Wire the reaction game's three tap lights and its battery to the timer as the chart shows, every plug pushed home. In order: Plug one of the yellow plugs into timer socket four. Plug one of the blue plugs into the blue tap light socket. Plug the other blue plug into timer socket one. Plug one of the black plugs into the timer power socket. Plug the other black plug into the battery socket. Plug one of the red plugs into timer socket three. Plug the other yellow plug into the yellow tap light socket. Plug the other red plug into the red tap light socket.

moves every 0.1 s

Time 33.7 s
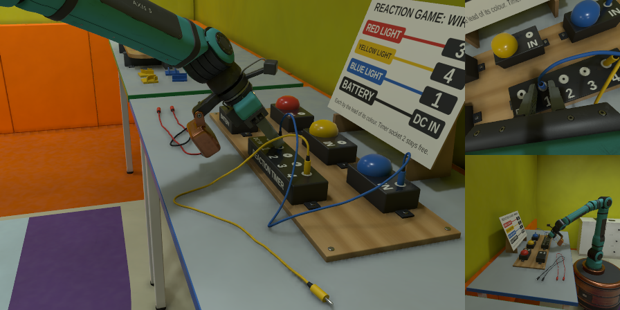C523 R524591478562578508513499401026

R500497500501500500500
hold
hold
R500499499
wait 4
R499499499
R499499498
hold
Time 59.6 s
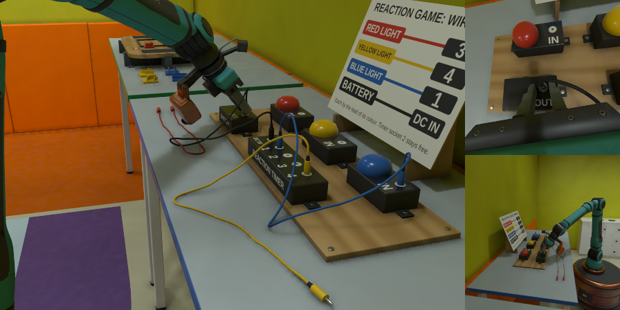C523 R509591534554581524541500409026

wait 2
R492487498503499499500
R484474498506500500500
R471460502513503505500
R461454508521508512500
R457459515527513521500
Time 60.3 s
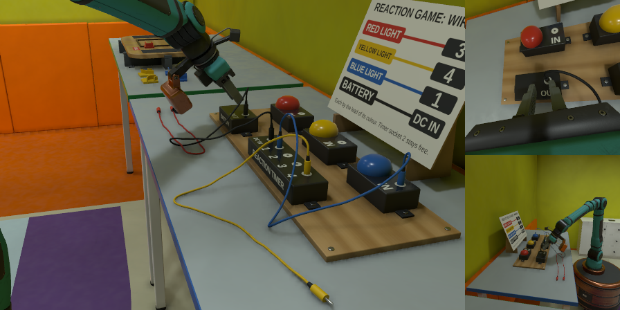C523 R502582534552580531539510408026

R456467520530518527500
R457476524530520532500
R458482527529522535500
R459487529528522537500
R459491530527523539500
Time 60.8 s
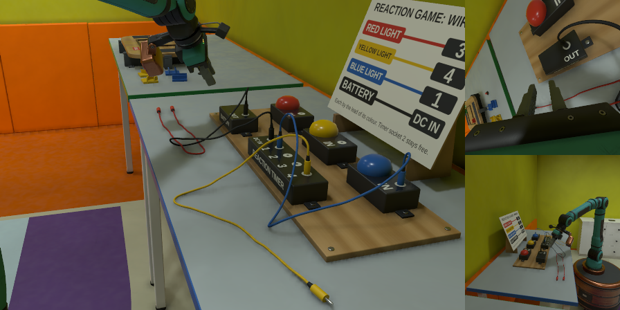C523 R486573543531581551501553415026

R459494531525523540500
R459497532523523541500
R459500533520523542500
R460503533518523543500
R460506532516523543500
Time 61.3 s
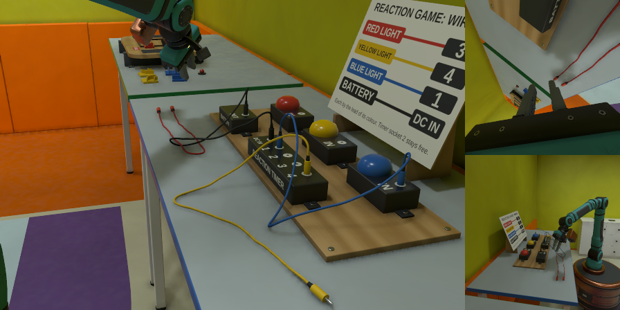C523 R472572554510574566452562438026

R461509532515524544500
R461513532512524544500
R462518532510524544500
R463527533506521541500
R465534532503518536500
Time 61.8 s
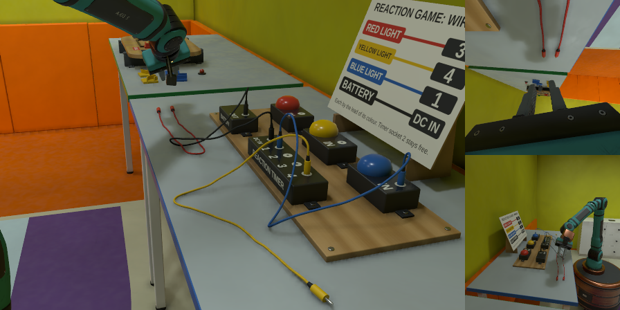C523 R456578568492562578407524471026

R471538527500512526500
R480537519498507517500
R489526510
R494514504
hold
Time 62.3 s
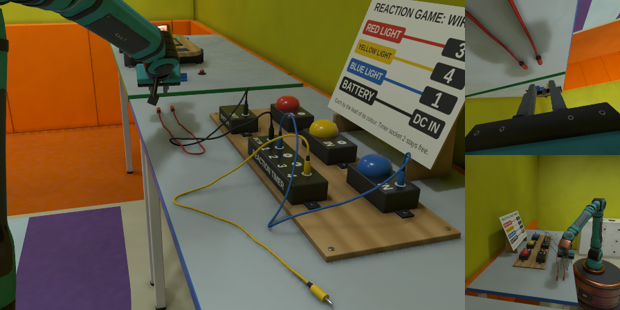C523 R448590576485560578402500482026

hold
hold
hold
R499509501
R499519503
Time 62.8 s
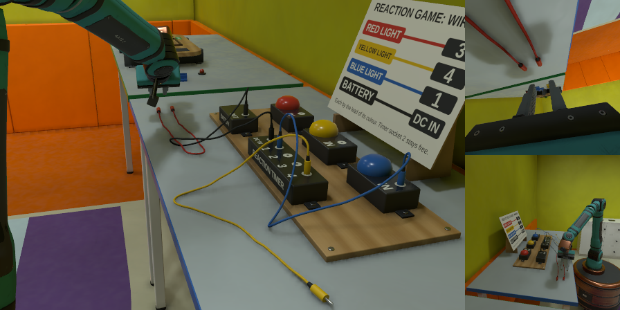C523 R448592576485560578402500482026

R498531505
R498535506
R498531505
R498525504
hold
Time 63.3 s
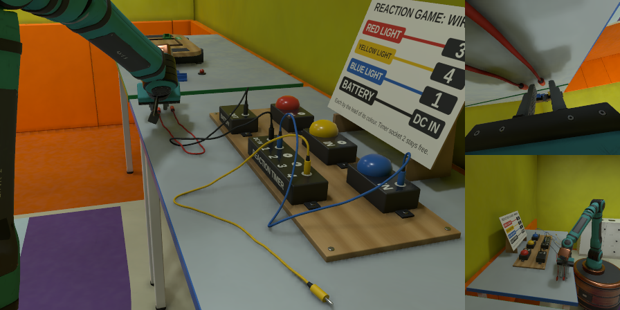C523 R447604578485560578402500482026

R499507500
hold
R500500499500500500475
hold
hold
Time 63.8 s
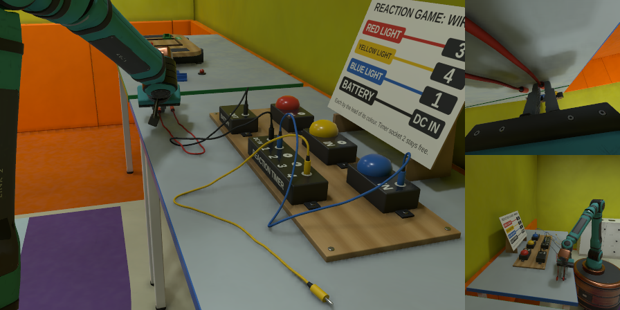C523 R447605578485560579402500482010

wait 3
R503487495501500499500
R508473488503501498500
R519458475504501495500
R531450460505501491500
R541450448503498485500
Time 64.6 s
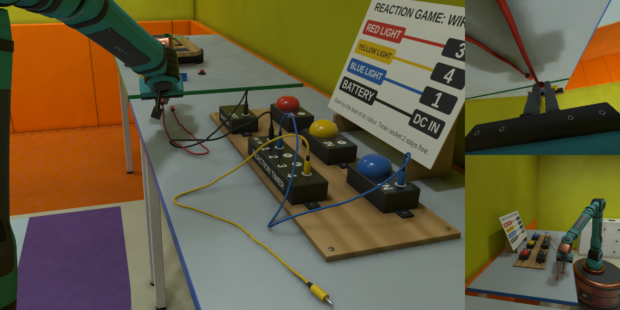C523 R452596573488558581402504482010

R548453440501495480500
R551458437498491474500
R552462435495489469500
R552466435492487466500
R552468434490486464500
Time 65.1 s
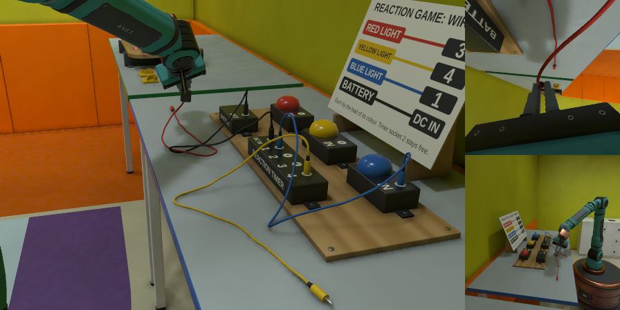C523 R470580550499561579411535472010

R553471434487486464500
R553472433485487464500
R554474433483488464500
R554475432481489464500
R554476431478489465500
